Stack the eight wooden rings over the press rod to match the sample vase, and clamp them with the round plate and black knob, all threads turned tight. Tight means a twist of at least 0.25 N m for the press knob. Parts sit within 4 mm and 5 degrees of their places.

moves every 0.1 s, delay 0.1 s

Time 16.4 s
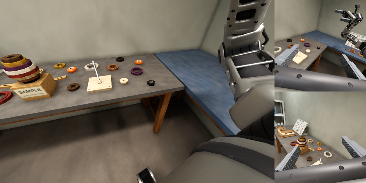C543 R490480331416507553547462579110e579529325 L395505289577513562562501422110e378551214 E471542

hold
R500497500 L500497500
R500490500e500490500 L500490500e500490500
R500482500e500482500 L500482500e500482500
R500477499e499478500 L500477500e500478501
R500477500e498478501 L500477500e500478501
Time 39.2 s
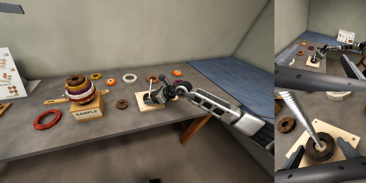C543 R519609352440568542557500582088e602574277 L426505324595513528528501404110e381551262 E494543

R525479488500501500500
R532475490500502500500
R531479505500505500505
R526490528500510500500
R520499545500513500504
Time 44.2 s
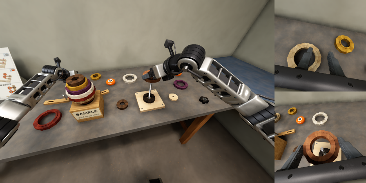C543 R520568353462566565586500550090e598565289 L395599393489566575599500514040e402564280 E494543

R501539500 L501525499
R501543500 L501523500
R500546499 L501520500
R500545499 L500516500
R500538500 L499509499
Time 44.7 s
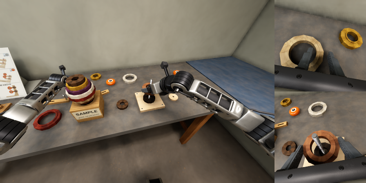C543 R520591352462566565586500550090e599573281 L395611393489566575599500515040e406568280 E494543

R500529500 L500503500
R500519500
R500511499
R500507500
R500506500
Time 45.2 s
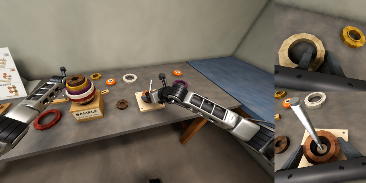C543 R520603352462566565586500550090e599578276 L395612393489566575599500515040e406568280 E494543

hold
hold
hold
R500500500500500500500
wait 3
R500500500500500500515 L500500500500500500469
hold
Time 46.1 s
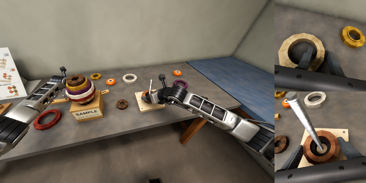C543 R520604353462566565586500550093e599579276 L395612393489566575599500515037e406568280 E494543

hold
hold
R502496497 L501494499500501500500
R506485489 L501478500500502500500
R512473482 L504462500500504500500
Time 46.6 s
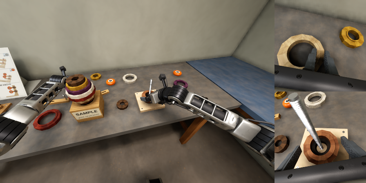C543 R520603351462566565586500550105e599578275 L396610392489566575599500514021e406568279 E494543

R517464479499501500500 L513452499500506500500
R523461482498502499500 L522451499500507500500
R530461489498505499500 L530453498500507500500
R536462496497508499500 L535458497500507500500
R538463499497509499500 L540462497500507500500
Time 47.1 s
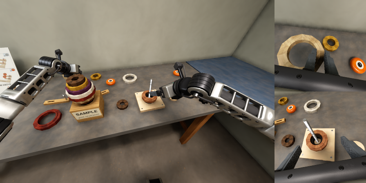C543 R533583343466568566589500545105e610568272 L407585391498565576600500503020e400562279 E494543

R539463500497510499500 L544465498500508500500
R539463500496510499500 L547468497500507500500
R539463500496509499500 L547469497500507500500
R539464500497509498500 L548471496500507500500
R538464500497510498500 L549473495500507500500
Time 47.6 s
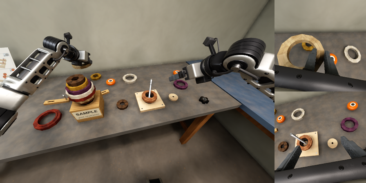C543 R554562342479572566596501529105e619554269 L431567389508566575599500489020e403557284 E494543

R537464499497510499500 L550475494500507500500
R535467499497509499500 L550477493500507500500
R529474499497507499500 L552480491500507500500
R520482500498504499500 L552484489500507500500
R509492501 L553488486500508500500
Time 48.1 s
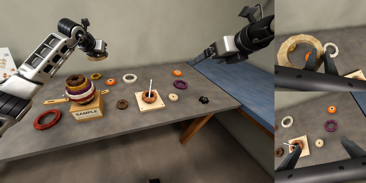C543 R572545341491576564599500513105e622544267 L460554385518565573597500476020e412553291 E494543

R502498500500501500500 L553494483500508500500
R500500500 L552501480500507500500e521507506
L550507477500507500500
L548514475500507500500
L546518473499507500500
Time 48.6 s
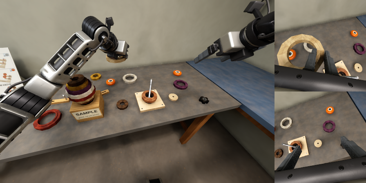C543 R574544341492576564599500512105e622543267 L488554373528565570593500463021e423554295 E494543

L545519472499507500500
L545518472500507500500
L546516471500507500500
L546514471500507500500
L546510471500507500500
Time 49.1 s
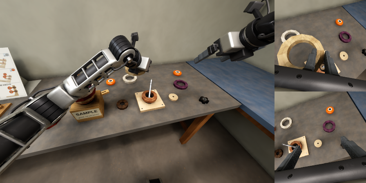C543 R574544341492577564599500512105e622543267 L513564357537566566587500451021e433560295 E494543

L543507473500506499500
L535504478500505500500
L525502485500504500500
L512501493
hold
